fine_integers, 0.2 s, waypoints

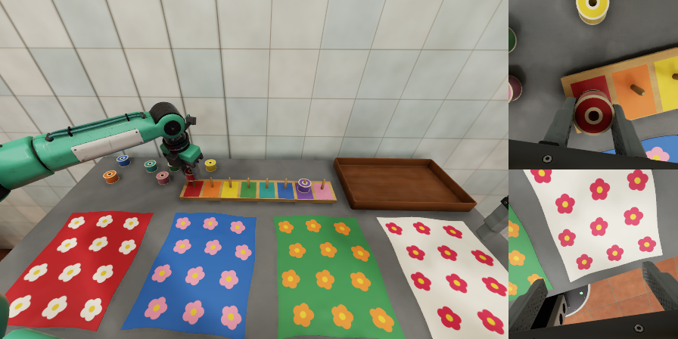R 426 -390 211, 0 0 -100, 0 -100 0, 110. L 614 322 79, 18 -2 -98, -26 -97 -3, 40. Base. Head 11 39. Camera 138 17 525, 76 15 -63, 20 -98 0
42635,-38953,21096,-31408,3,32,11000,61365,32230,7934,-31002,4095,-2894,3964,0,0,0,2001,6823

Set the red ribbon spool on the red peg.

42625,-38947,21102,-31411,3,16,11000,61341,32286,6948,-30996,4097,-2897,3481,4,-17,-1,1998,6829
